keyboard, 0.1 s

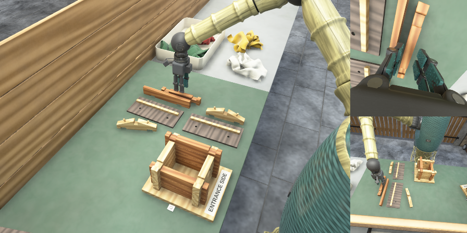R 23 799 1021, 1 100 -1, 43 0 90, 35. Base. Camera 880, -1 70 71, 100 1 0

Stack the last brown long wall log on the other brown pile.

> a1 f11
